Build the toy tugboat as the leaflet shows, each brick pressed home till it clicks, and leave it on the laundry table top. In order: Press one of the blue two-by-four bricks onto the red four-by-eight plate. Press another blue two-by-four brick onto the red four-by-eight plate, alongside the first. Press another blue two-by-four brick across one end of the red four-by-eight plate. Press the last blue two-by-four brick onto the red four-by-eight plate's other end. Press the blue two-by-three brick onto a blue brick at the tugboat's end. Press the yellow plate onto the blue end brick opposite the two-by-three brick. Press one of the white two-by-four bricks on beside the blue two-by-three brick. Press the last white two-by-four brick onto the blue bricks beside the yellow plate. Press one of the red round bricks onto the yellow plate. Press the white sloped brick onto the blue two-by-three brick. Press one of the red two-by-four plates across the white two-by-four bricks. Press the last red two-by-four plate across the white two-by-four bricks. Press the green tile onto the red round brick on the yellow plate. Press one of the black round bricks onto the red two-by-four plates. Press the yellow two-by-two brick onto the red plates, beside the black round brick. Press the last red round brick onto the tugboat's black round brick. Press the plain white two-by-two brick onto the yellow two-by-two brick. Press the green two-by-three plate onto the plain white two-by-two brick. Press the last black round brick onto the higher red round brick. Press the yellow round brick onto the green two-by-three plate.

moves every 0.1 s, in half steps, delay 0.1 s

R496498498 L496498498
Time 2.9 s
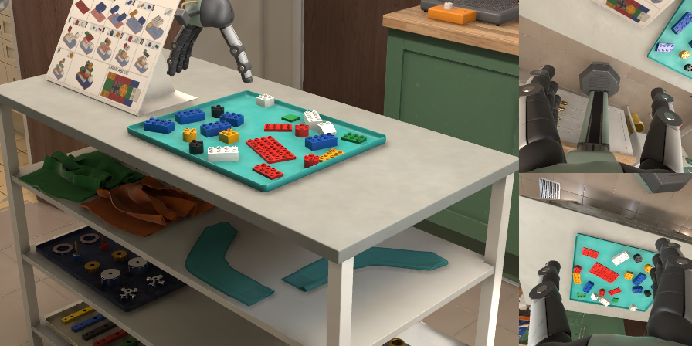C523 R476613634501600500411501546126t500425645i523574647m500574647r477574647e431524575 L383590733500600500588500453126t500576645i523426647m500426647r477426647e310517698

R496494498 L496494498
R496482498e502484504 L496482498e506488500
R498464500e504468504 L496468498e504470502
R498452500e502456506 L496454500e506460500
R496446498e498454506 L496446498e508458492
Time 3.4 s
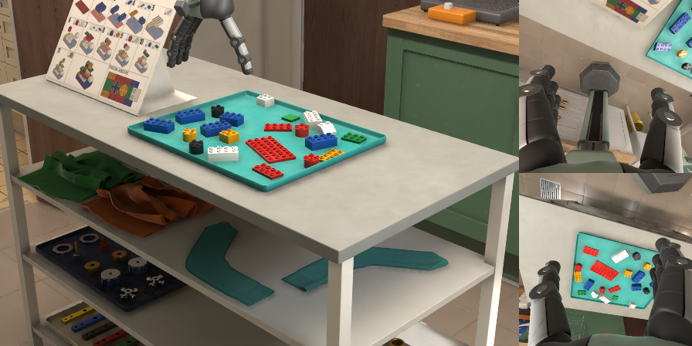C523 R476606635501600500411501546126t500425645i523574647m500574647r477574647e431518575 L383584733500600500588500453126t500576645i523426647m500426647r477426647e310510698

R496448498e500456506 L496450498e508460494
R498454498e502458504 L496456498e506462498
R498456500e502458506 L498456500e506462500
R498456500e502458506 L498456500e506462500
R496456498e502460504 L496458498e506462500
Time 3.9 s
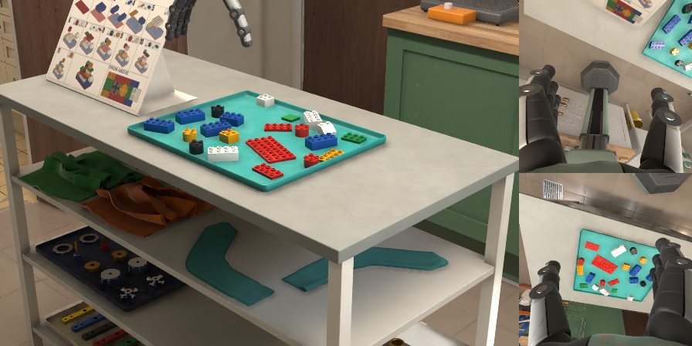C523 R476594635501600500411501546126t500425645i523574647m500574647r477574647e431506575 L383571733500600500588500453126t500576645i523426647m500426647r477426647e310499697

R496458498e502460504 L494458498e504462500
R496464498e506464504 L494464498e504464504
R496476498e508474504 L496478498e504474508
Re506488504
hold
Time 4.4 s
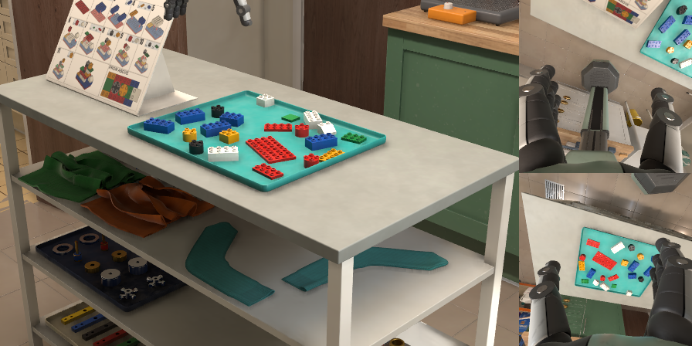C523 R476586634501600500411501547126t500425645i523574647m500574647r477574647e431497575 L383564733500600500588500453126t500576645i523426647m500426647r477426647e310490699

hold
hold
R496496498
B501499499
B503494494
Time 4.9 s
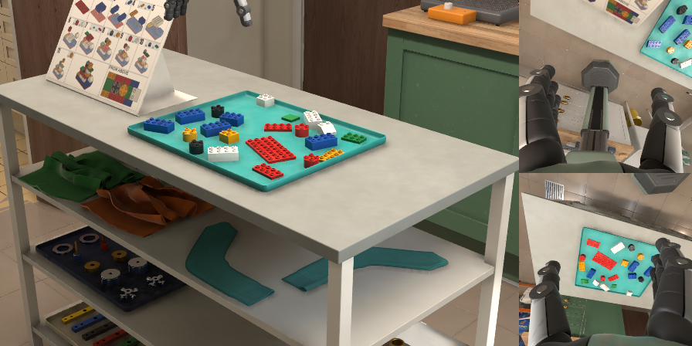C523 R476586634501600500412501547126t500425645i523574647m500574647r477574647e431498575 L383564733500600500588500453126t500576645i523426647m500426647r477426647e310490698

B506487486
B509480478
B512473472
B515466465
B517459459
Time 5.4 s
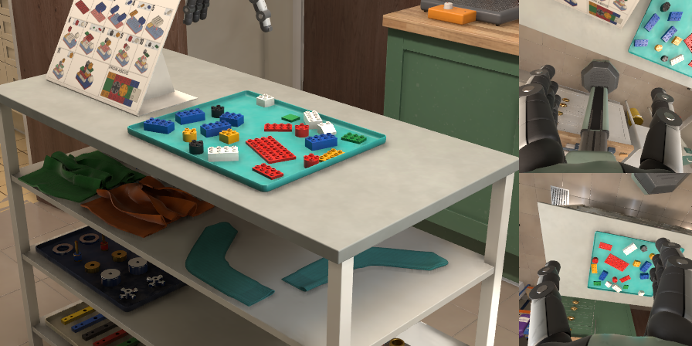C523 R490586619501600500416501554126t500425645i523574647m500574647r477574647e441498563 L406564725501600500584500445126t500576645i523426647m500426647r477426647e331490697

B519454452
B521451448
B523447444
B523443442
B524441439
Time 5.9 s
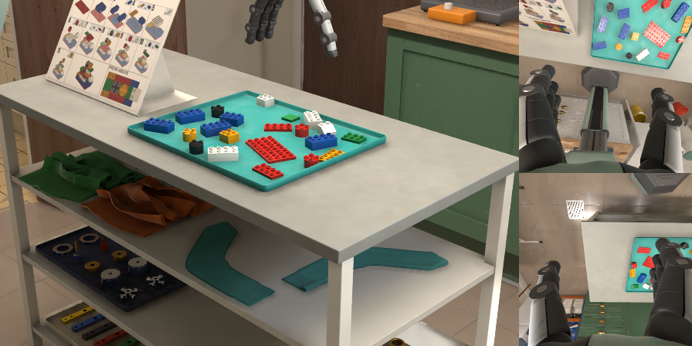C523 R518587578500600500428501570126t500425645i523574647m500574647r477574647e458498533 L456564699500600500571500430126t500576645i523426647m500426647r477426647e376490687

B525439436
B525438435
B525439437
B525440438
B524443440
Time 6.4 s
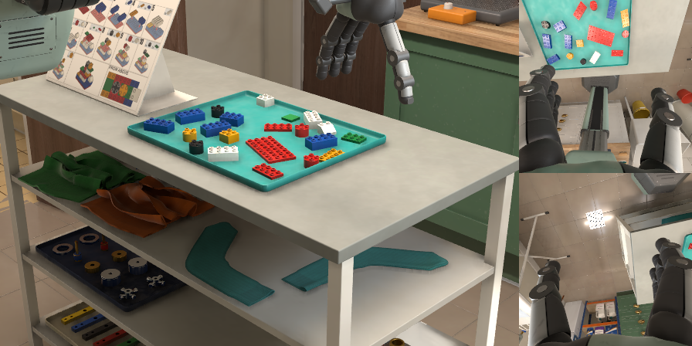C523 R539587523500600500447500585126t500425645i523574647m500574647r477574647e469498494 L508564655500600500552500415126t500576645i523426647m500426647r477426647e427490663

B522446444
B521449447
B519455453
B517461458
B515466464
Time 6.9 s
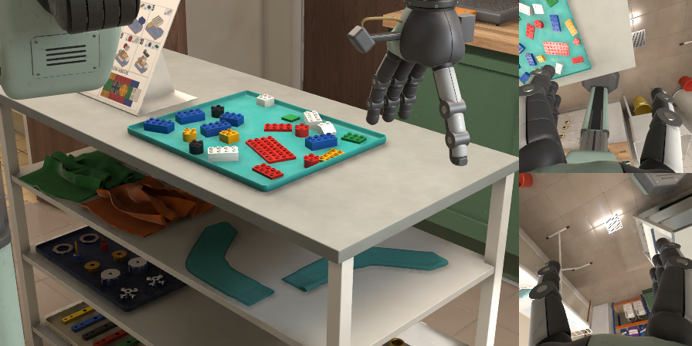C523 R545587477500600500464500593126t500425645i523574647m500574647r477574647e472497462 L541564613500600500535500406126t500576645i523426647m500426647r477426647e462490636

B512472470
B509479478
B506486485
B503493493
hold
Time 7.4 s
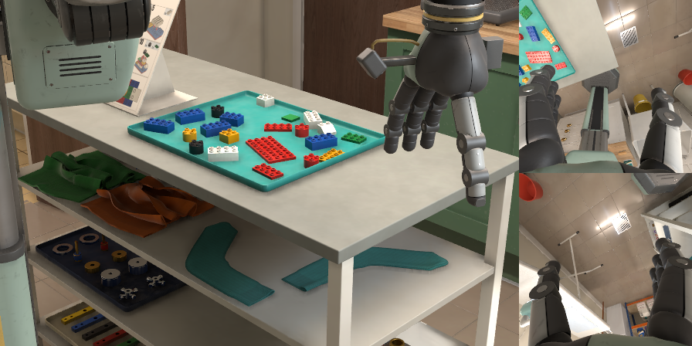C523 R545587459500600500472500596126t500425645i523574647m500574647r477574647e471497450 L551564594500600500528500404126t500576645i523426647m500426647r477426647e475490624

hold
hold
hold
hold
hold
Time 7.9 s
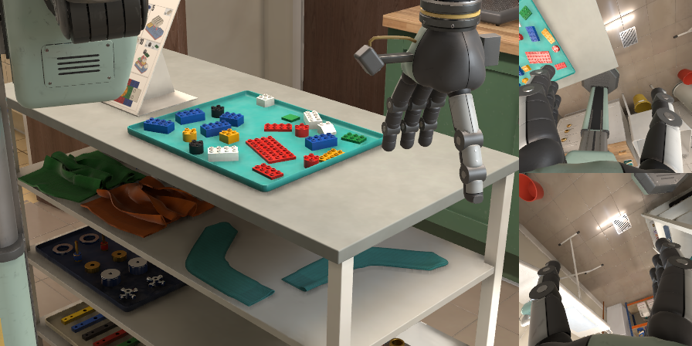C523 R545586460500600499471501596126t500425645i523574647m500574647r477574647e471498450 L551564595500600500528500404126t500576645i523426647m500426647r477426647e475490623

hold
hold
L491512516t500499500i500501500m500501500r500501500
R496498502 L487530527500498500500t500496500i500504500m500504500r500504500
L484552545500490500500t500492500i500508500m500508500r500508500
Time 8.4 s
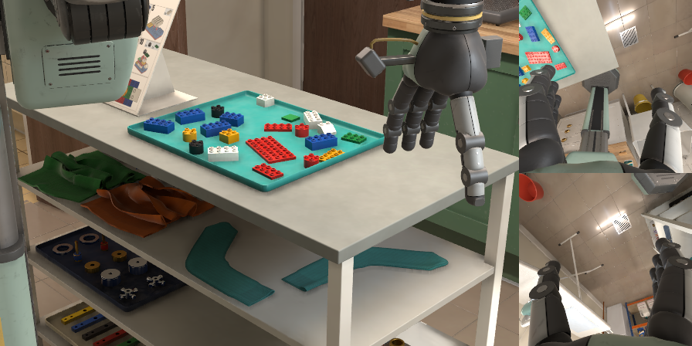C523 R545586459500600500471501596126t500425645i523574647m500574647r477574647e471498450 L550567597500600500529500404126t500574645i523428647m500428647r477428647e475491627

L483566557500482500500t500490500i500510500m500510500r500510500
L479574563500474500500t500489500i500510500m500510500r500510500
L477572563500468500500t500491500i500510500m500510500r500510500
L477568561502464500500t500493500i500510500m500510500r500510500
L479566557502462500500t500494500i500511500m500511500r500511500
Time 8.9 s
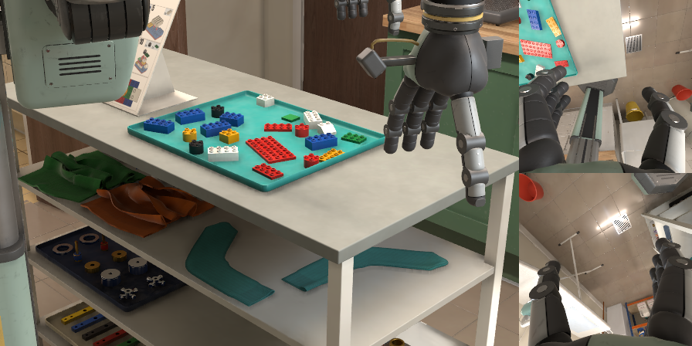C523 R545587460500600500471501596126t500425645i523574647m500574647r477574647e471498450 L545587614500600500552500415099t500560646i523443647m500443647r477443647e478497648

L481566555500462500500t500494500i500511500m500511500r500511500
L481566557500462500500t500493500i500511500m500511500r500511500
L481566557502462500500t500492499i500511500m500511500r500511500
L479566557502462500500t500491499i500512500m500512500r500512500
L479566557500464500500t500491500i500512500m500512500r500512500
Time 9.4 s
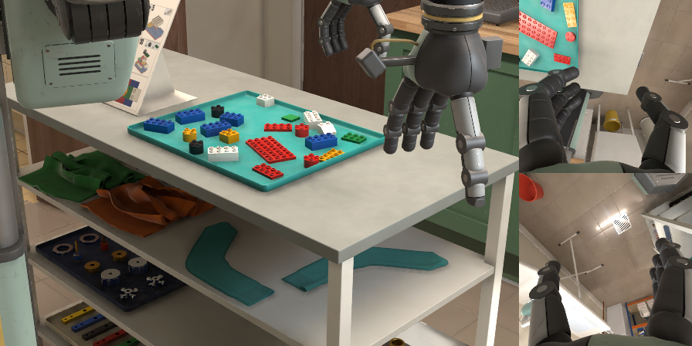C523 R545587459500600500471500596126t500425645i523574647m500574647r477574647e471498450 L541605629499600501579501439073t500551645i523460647m500460647r477460647e479508663

L481566557500464500500t500490500i500511500m500511500r500511500
L481566557500462500500t500490500i500505500m500505500r500505500
L481566557500462500500t500490500i500504500m500504500r500504500
L481566555502464500500t500490500e496558546
L479566555502464500500t500497500i500501500m500501500r500501500
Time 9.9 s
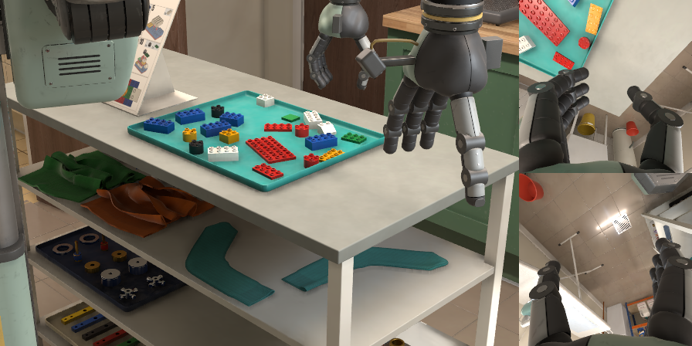C523 R545587459500600500471500596126t500425645i523574647m500574647r477574647e471498450 L536624644499600501595501470050t500538645i523470647m500470647r477470647e477521677

L477564557500462500500t500492499i500505499m500505499r500505499
L473562557500462500500t500498500i500501500m500501500r500501500
L461554558500464500500t500496500e472552549
L447542557500464500500t500497500i500498500m500498500r500498500e459548556
L435530555500462500500
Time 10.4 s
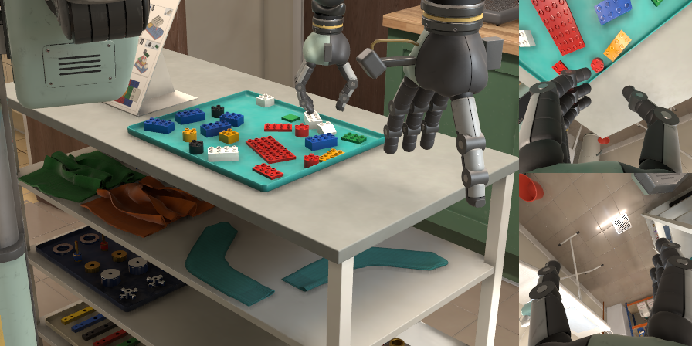C523 R545587459500600500471500596126t500425645i523574647m500574647r477574647e471498450 L528639659498600500600502505043t500533645i523472647m500472647r477472647e470534690

L426520552500462500500
L422512548500464500500
L422508546500464500500
L422506546500462502500
L422506544500462502500
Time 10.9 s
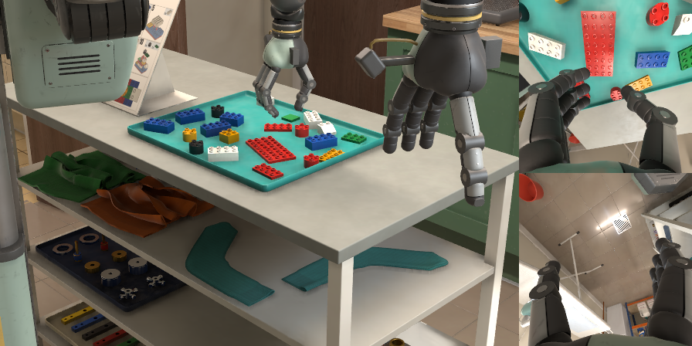C523 R545587460500600500471501596126t500425645i523574647m500574647r477574647e471498450 L507643672498600499592502539043t500531645i523471647m500471647r477471647e451538704

L422508544500464500500
L420508546500464500500e419512528
L418508546500462502500
L422506544500462502500
L422508544500464500500
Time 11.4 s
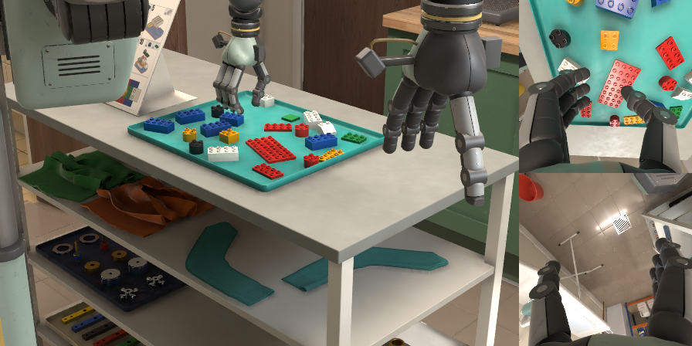C523 R545586460500600500471501596126t500425645i523574647m500574647r477574647e471498450 L486646684498600498572503569043t500531645i523471647m500471647r477471647e427543712

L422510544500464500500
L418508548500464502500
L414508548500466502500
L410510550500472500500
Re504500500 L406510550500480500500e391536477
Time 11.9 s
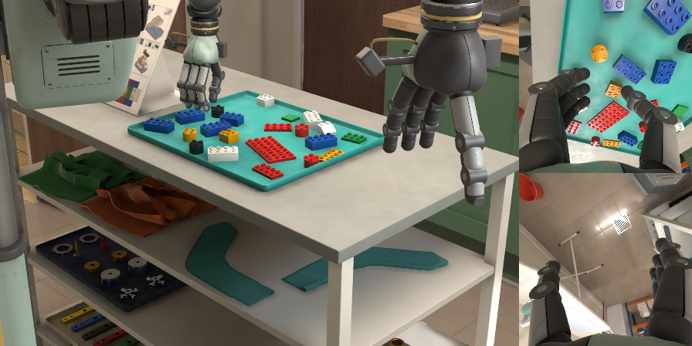C523 R545587460500600500471501596126t500425645i523574647m500574647r477574647e472498450 L464649697499600497547504588043t500531645i523471647m500471647r477471647e397554712

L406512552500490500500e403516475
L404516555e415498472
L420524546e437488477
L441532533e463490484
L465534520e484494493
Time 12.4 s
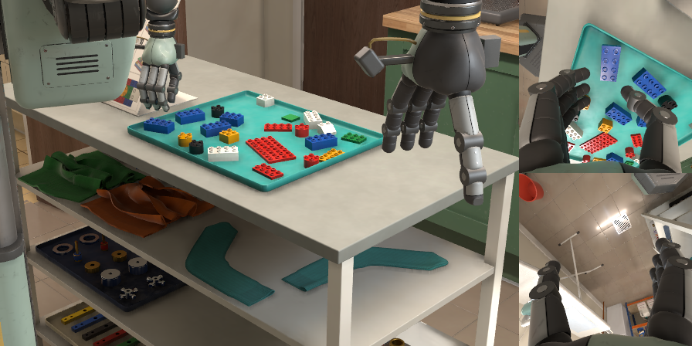C523 R545586460500600499471501596126t500425645i523574647m500574647r477574647e472498450 L442655710498600496543504590043t500531645i523471647m500471647r477471647e376555705

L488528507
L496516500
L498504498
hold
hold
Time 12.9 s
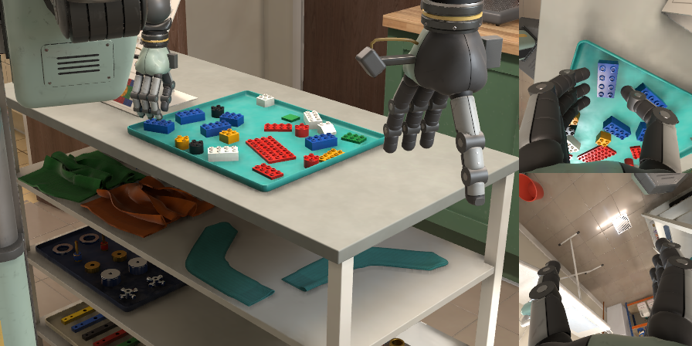C523 R545586460500600499471501596126t500425645i523574647m500574647r477574647e472498450 L440659711498600497543504590043t500531645i523471647m500471647r477471647e376555705

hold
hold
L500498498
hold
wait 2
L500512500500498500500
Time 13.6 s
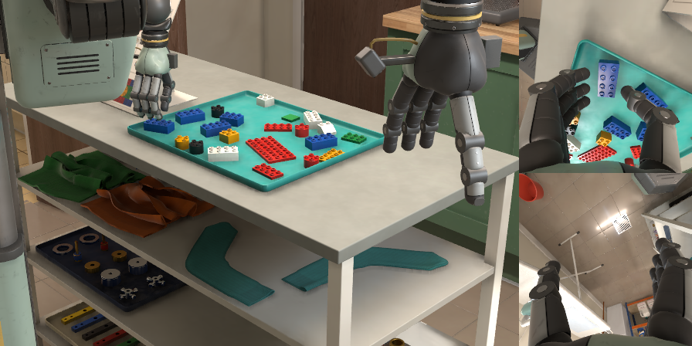C523 R545586460500600499471501596126t500425645i523574647m500574647r477574647e472498450 L440659711499600497543504590043t500531645i523471647m500471647r477471647e376555705

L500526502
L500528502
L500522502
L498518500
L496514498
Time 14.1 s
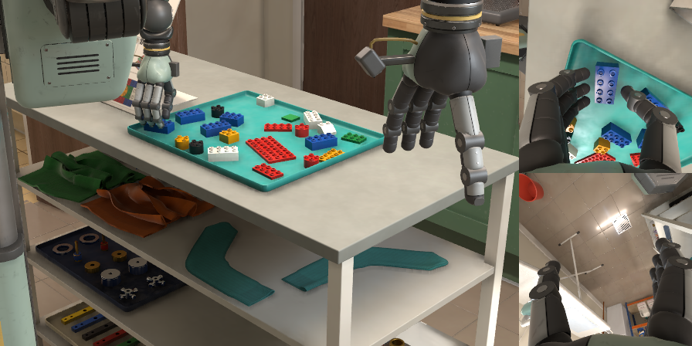C523 R545586460500600499471501596126t500425645i523574647m500574647r477574647e472498450 L441665712498600497542504591043t500531645i523471647m500471647r477471647e380555706

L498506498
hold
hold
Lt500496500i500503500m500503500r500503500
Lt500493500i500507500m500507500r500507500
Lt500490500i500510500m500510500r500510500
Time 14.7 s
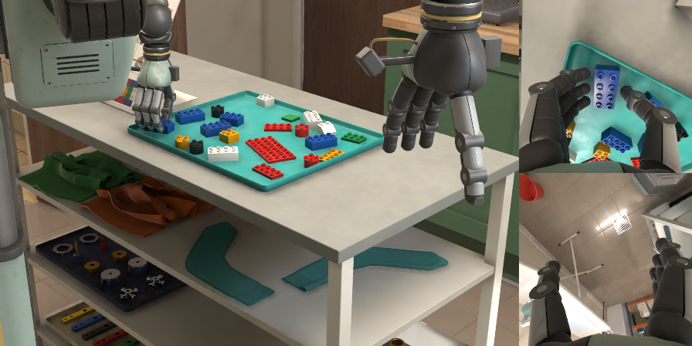C523 R545586460500600499471501596126t500425645i523574647m500574647r477574647e472498450 L441666711498600497542504591037t500528645i523473647m500473647r477473647e380555706

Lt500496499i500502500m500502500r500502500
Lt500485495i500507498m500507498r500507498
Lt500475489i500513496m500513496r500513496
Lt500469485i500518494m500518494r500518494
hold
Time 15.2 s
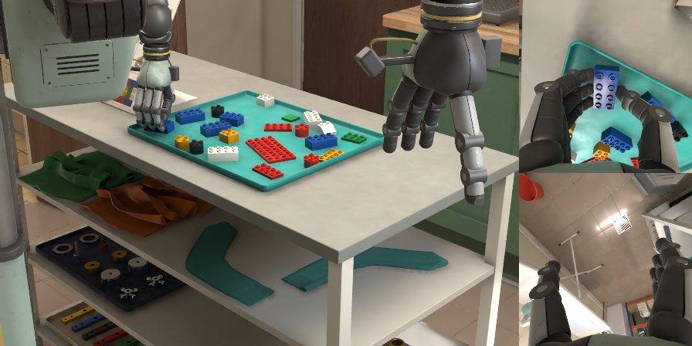C523 R545586460500600499471501596126t500425645i523574647m500574647r477574647e472498450 L441666711498600497542504591025t500521644i523478646m500478646r477478646e380555706

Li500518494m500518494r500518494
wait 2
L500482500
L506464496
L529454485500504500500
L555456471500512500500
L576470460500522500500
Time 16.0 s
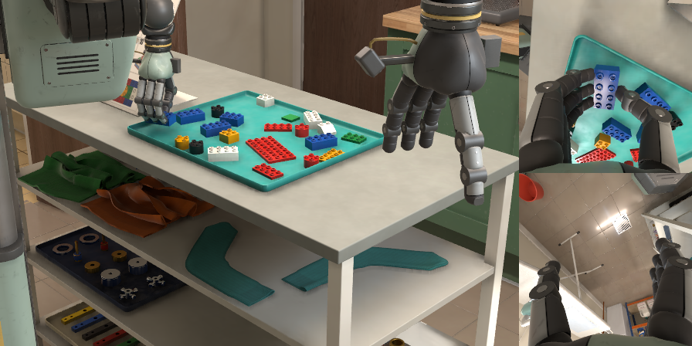C523 R545586460500600499471501596126t500425645i523574647m500574647r477574647e472498450 L445659709499600497544503590025t500521644i523478646m500478646r477478646e382554707

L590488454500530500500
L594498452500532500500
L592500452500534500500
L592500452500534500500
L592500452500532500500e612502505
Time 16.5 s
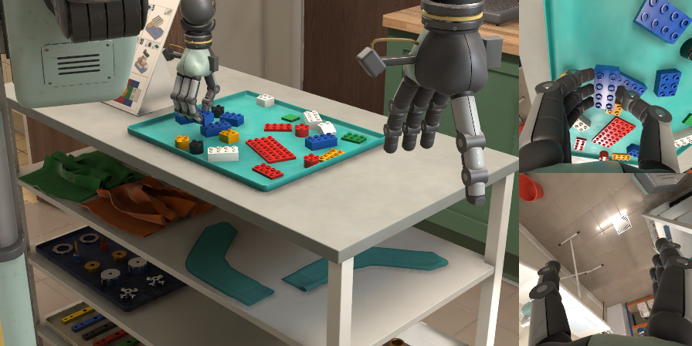C523 R545587460500600499471501596126t500425645i523574647m500574647r477574647e472498450 L470656697497600498568503573025t500521644i523478646m500478646r477478646e409556713

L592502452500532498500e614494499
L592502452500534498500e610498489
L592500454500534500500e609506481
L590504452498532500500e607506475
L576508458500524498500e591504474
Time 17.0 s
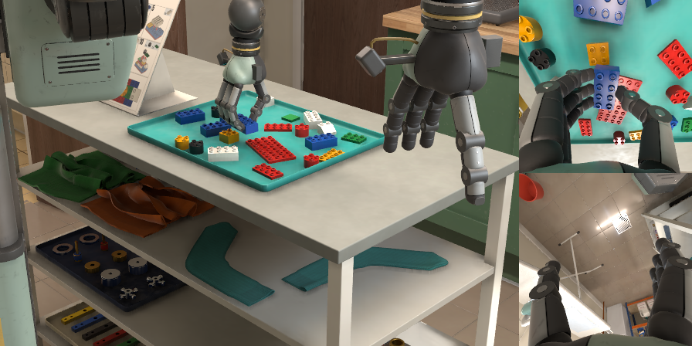C523 R545586460500600499471501596126t500425645i523574647m500574647r477574647e472497449 L495657684496600498587504549025t500521644i523479646m500479646r477479646e439556709

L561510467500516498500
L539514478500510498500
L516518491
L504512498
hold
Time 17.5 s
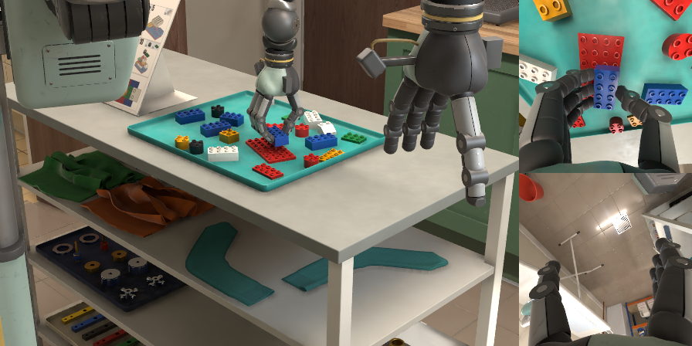C523 R545587459500600499471501596126t500425645i523574647m500574647r477574647e471498449 L508661678497600499592503539025t500521644i523479646m500479646r477479646e450558705

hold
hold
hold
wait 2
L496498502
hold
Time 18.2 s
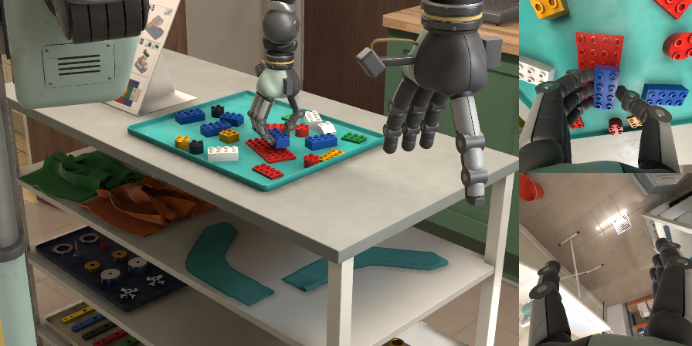C523 R545587460500600500471501596126t500425645i523574647m500574647r477574647e472498450 L507661678497600499592503539025t500521644i523479646m500479646r477479646e449558705

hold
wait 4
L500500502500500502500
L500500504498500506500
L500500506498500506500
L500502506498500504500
